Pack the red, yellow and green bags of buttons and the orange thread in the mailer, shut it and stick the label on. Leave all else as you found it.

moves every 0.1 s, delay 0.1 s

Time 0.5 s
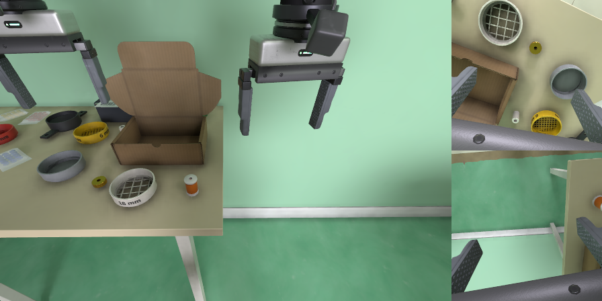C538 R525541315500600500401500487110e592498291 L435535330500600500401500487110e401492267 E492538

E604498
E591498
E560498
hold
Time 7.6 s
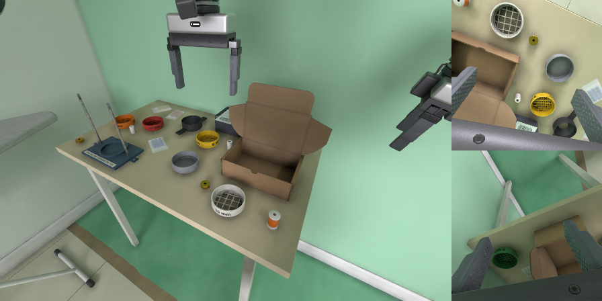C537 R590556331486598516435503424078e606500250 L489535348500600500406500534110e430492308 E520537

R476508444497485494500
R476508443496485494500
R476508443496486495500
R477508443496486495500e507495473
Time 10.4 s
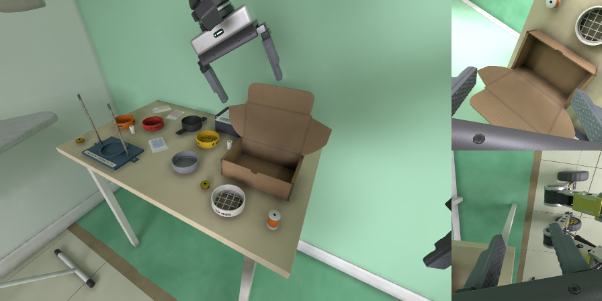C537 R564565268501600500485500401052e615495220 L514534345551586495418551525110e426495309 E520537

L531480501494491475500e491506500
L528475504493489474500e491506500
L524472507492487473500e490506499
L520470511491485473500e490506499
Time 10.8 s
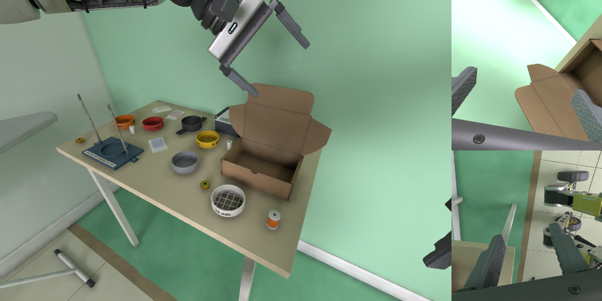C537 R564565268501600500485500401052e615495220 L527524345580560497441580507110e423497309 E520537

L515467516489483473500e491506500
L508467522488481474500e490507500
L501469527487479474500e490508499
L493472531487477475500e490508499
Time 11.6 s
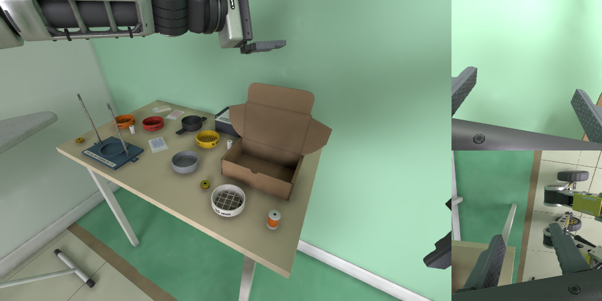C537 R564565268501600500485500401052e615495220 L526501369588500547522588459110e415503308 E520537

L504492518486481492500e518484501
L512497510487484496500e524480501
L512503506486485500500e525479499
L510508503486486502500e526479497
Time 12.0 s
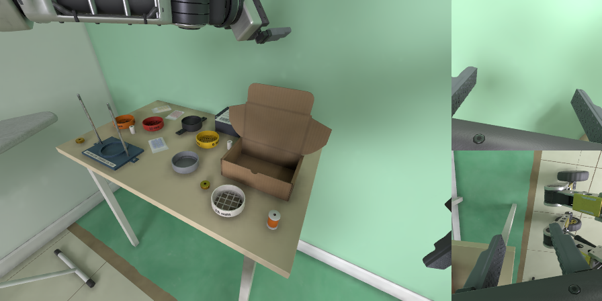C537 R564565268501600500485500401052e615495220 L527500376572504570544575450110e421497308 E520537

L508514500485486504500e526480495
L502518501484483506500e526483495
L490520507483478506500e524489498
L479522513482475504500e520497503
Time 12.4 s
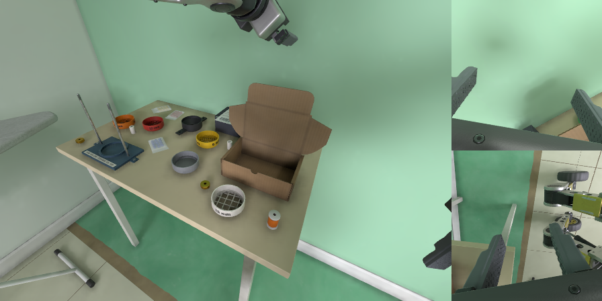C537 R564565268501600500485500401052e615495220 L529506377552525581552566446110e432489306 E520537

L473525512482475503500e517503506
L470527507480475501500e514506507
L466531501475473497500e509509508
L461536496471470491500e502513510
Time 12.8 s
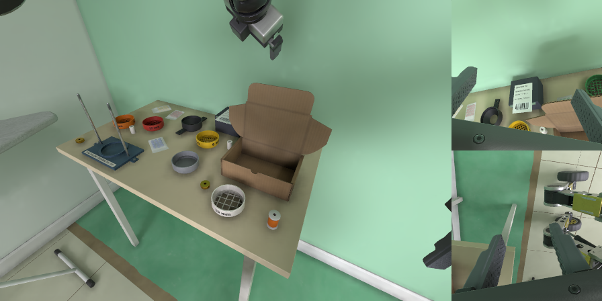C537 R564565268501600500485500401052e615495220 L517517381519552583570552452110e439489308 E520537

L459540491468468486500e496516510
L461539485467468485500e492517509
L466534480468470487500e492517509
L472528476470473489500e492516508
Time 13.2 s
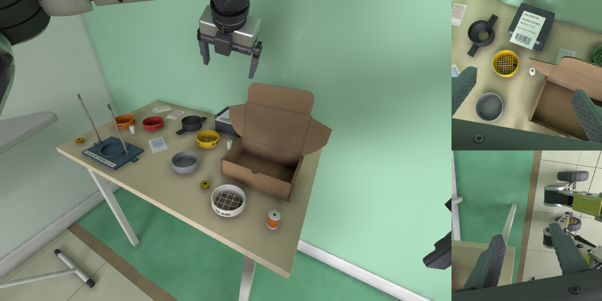C537 R564565268501600500485500401052e615495220 L500534376500584554595516475110e438496312 E520537

L477522475473476491500e493514506
L481516476475480494500e495513505
L485512477478483495500
L487508480481486496500
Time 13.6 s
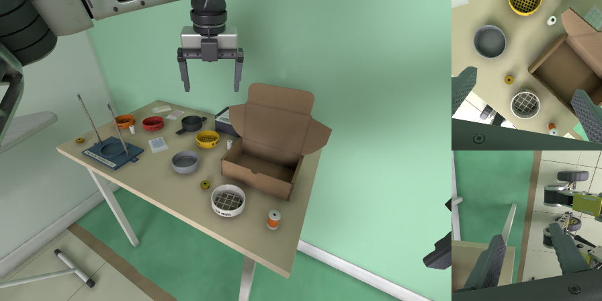C537 R564565268501600500485500401052e615495220 L491542366499599516600500506110e435502315 E520537

L489505483484489497500
L492503486487492498500
L494502489490494499500
L496501493493496500500
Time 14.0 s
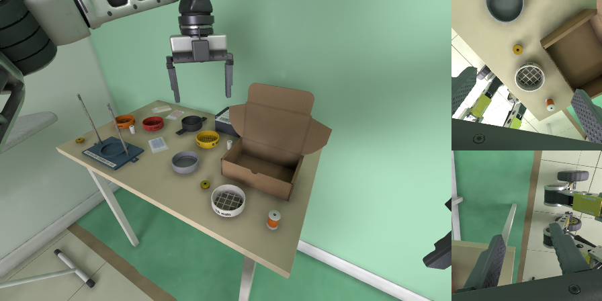C537 R564565268501600500485500401052e615495220 L486544359502600493598499521110e432506316 E520537

L498500496496498500500
hold
hold
L500500500500500500500
B500500502
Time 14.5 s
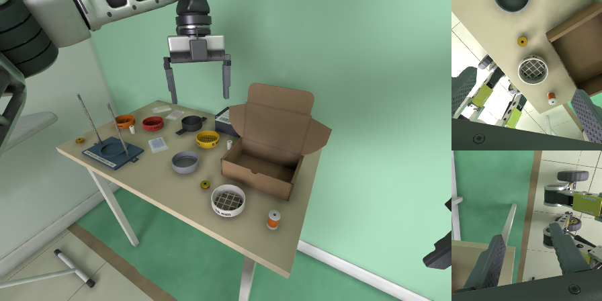C537 R564565268501600500485500401052e615495220 L485544357503599488597500524110e432506316 E520537

B500500508
B500500517
B500500526
R499500501 L499500501 B500500534
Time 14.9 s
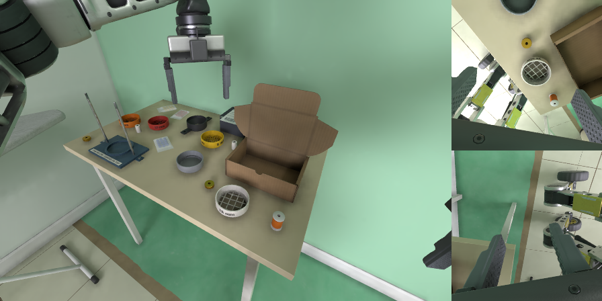C537 R564565268501600500485500401052e615495219 L485544357503599488597500524110e433506317 E520537

B500500542
L499500500 B500500549
B500500555
L499500500 B500500561
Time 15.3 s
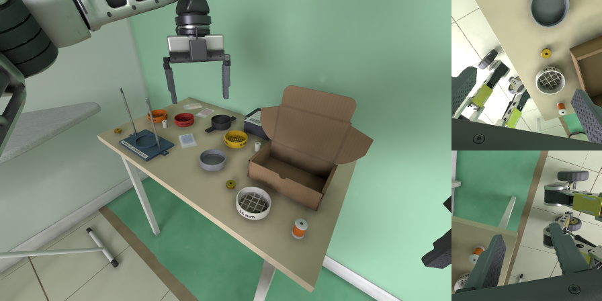C537 R563565268501600500485500401052e615495218 L485544357503599488597500524110e434506318 E520537

L499500500 B500500567
B500500572
B500500575
B500500578
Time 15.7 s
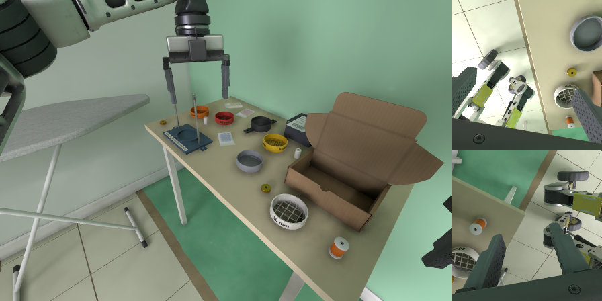C537 R563565268501600500485500401052e615495217 L485544357503599488597500524110e434507318 E520537

L500500500500499500500 B500500580
B500500582
B500500582
B500500581
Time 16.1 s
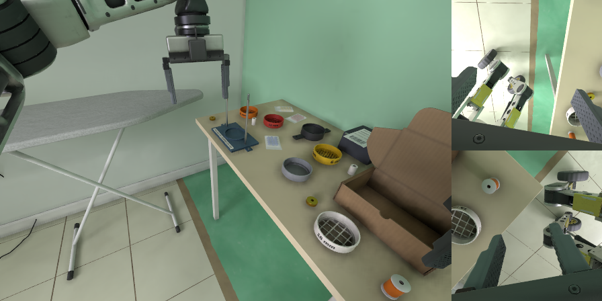C537 R563565268501600500485500401052e615495217 L485544357503599488597500525110e435507318 E520537

B500500580
B500500578
B500500574
B500500570
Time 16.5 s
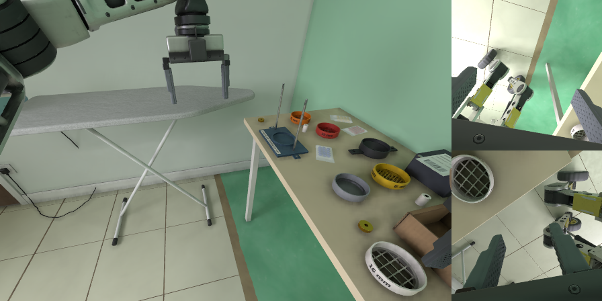C537 R563565268501600500485500401052e615495217 L485544357503599488597500525110e434507318 E520537

R500500500 B500500565
B500500560
B500500553
B500500546
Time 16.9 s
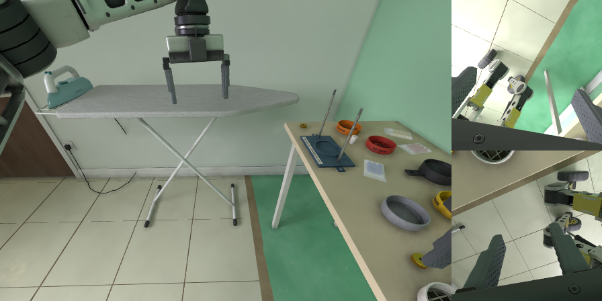C537 R563565268501600500485500401052e615495218 L485544357503599488597500525110e433507317 E520537

B500500539
L501500500 B500500531
L501500500500501500500 B500500523
B500500515
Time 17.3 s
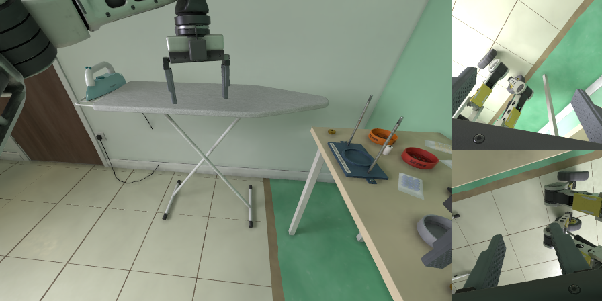C537 R563565268501600500485500401052e615495219 L485544357503599488597500525110e432507317 E520537

R501500499 L501500500
B505500501
B515500499
B526500500
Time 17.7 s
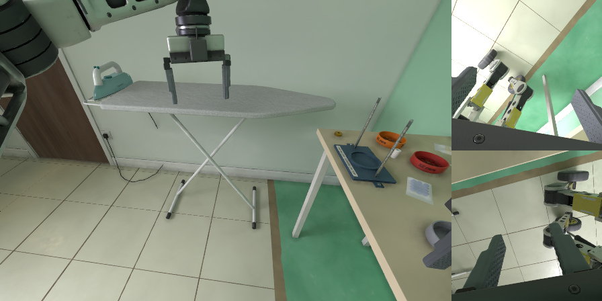C537 R564565268501600500485500401052e615495220 L485544357503599489597500524110e432507316 E520537

B537500500
B546500500
B554500500
B559500500
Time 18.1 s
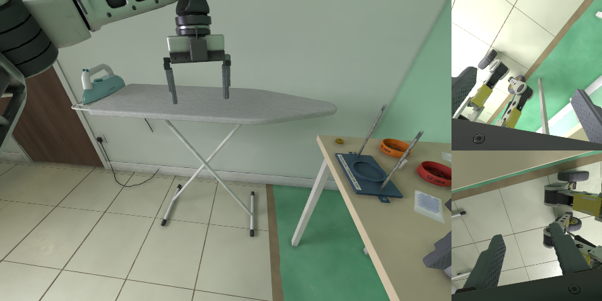C537 R564565268501600500485500401052e614495217 L485544357503599488597500524110e431507314 E520537

B563500500
B566500500
B566500500
B564500499
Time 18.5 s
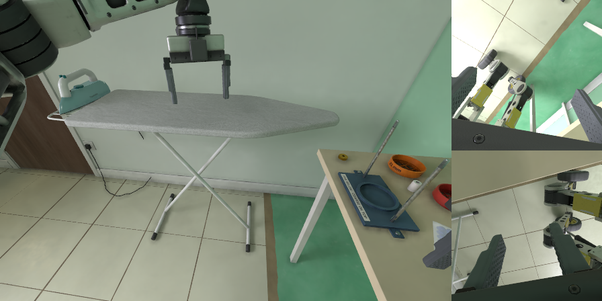C537 R564565268501600500485500401052e614495217 L485544357503599488597500524110e430507313 E520537

B560500499
B555500500
B548500500
B539500500
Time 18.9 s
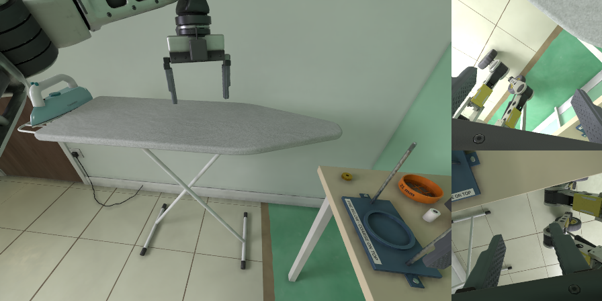C537 R564565268501600500485500401052e614495217 L485545357503599488597500524110e431507313 E520537

B528500500
B517500500
B507500499
B501500497
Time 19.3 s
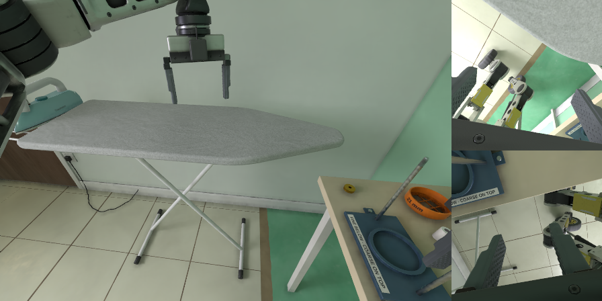C537 R564565268501600500485500401052e615495219 L485545357503599488597500524110e432507316 E520537

B500500492
B501500486
B502500480
B502500475
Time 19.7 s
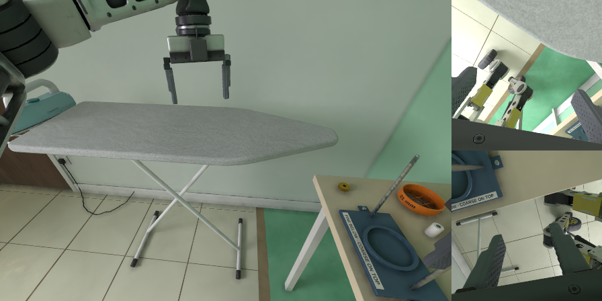C537 R564565268501600500485500401052e615495221 L485545357503599488597500524110e431507316 E520537

L501500500 B503500469
B503500464
L501500500 B503500458
B503500453
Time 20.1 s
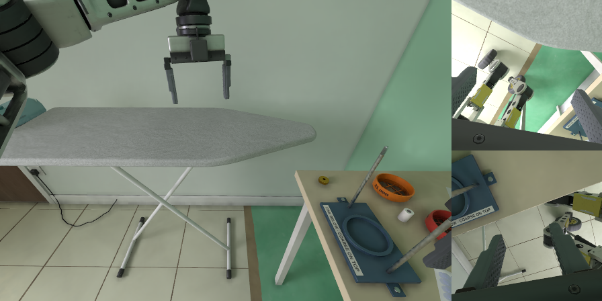C537 R564565268501600500485500401052e615495222 L486545357503599488597500524110e430507315 E520537

R500500499 B504500449
L501500500 B504500444
B504499440
B505499436
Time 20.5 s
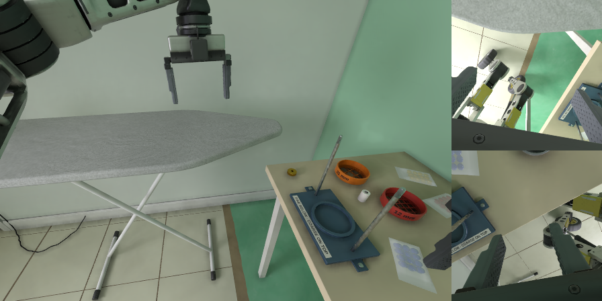C537 R564565267501600500485500401052e615495222 L486544357503599488597500524110e430507314 E520537

R501500500 B505500432
R501500500500501500500 B505500428
L500500500 B505500426
B506500423
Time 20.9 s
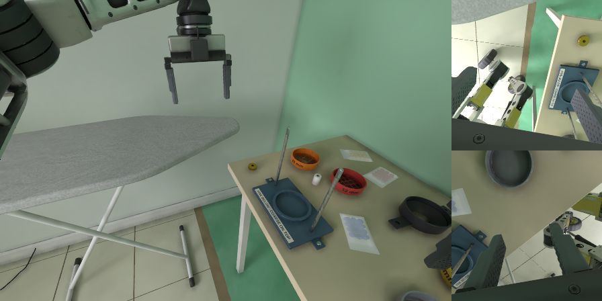C537 R564565267501600500484500401052e615495223 L486544357503599488597500524110e429507314 E520537

B506499421
B506499419
B506499417
B506500415
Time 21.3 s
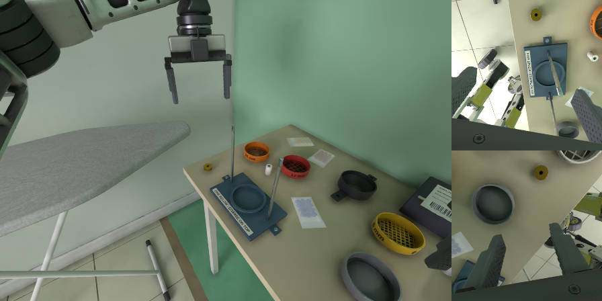C537 R564565267501600500484500401052e615495223 L486544357503599488597500524110e429507314 E520537

L500500500 B506500415
B506500415
B506499415
B506499415
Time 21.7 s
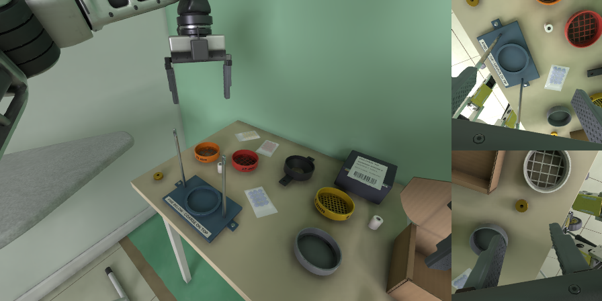C537 R564565267501600500484500401052e615495223 L486544357503599488597500524110e429507314 E520537

B506499416
B505500417
B505500419
B506500421
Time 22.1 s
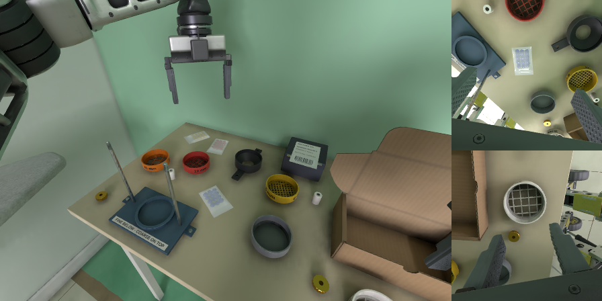C537 R564565267501600500484500401052e615495223 L486544357503599488597500524110e429507314 E520537

B506499424
B505499426
B505500429
B505500432
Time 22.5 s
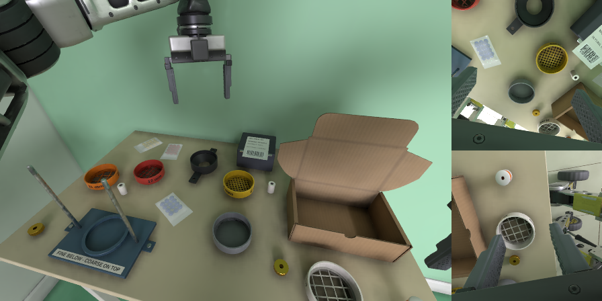C537 R564565267501600500484500401052e615495223 L486544357503599488597500524110e429507314 E520537

B505500436
B504500440
B504500445
R499500500 L499500500 B503500450
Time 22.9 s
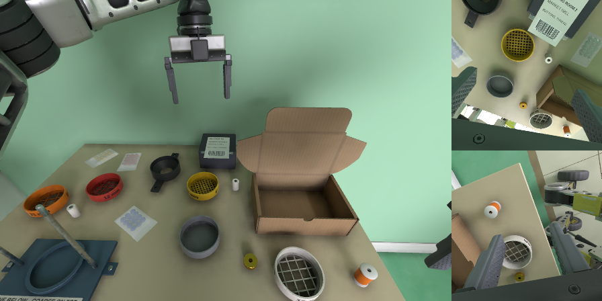C537 R564565267501600500484500401052e615495222 L486544357503599488597500524110e430507315 E520537

L499500500 B503500454
B503499459
B503499464
B502500470
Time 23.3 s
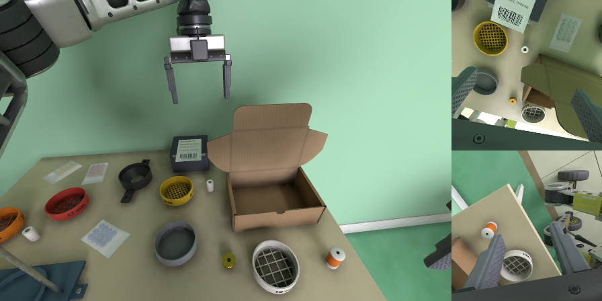C537 R564565267501600500484500401052e615495221 L486544357503599488597500524110e431507315 E520537

L499500500 B502501475
R499500501500499500500 B501500481
R500500501 B501500487
L500500500 B501500492
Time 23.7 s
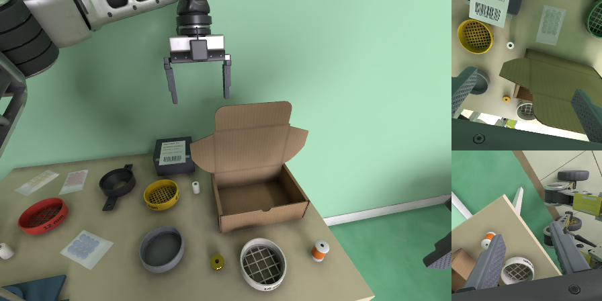C537 R564565268501600500485500401052e615495220 L486544357503599488597500524110e431507316 E520537

L499500500
hold
hold
hold
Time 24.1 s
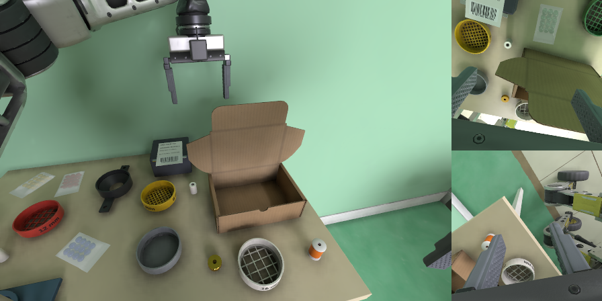C537 R564565268501600500485500401052e615495220 L485544357503599488597500524110e432507316 E520537

hold
L503510502
L506522505500499500472
L510538510
L514551513500498500500
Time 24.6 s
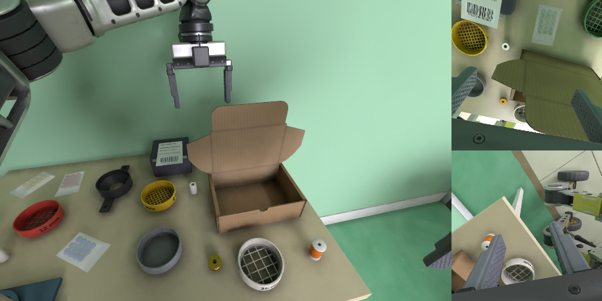C537 R564565268501600500485500401052e615495220 L487549358503599488597500525105e432509317 E520537

L515558515500498500500e514523509
L515559515500498500500e517523508
L513555512500498500500e515524506
L509549508501498500500e512523506
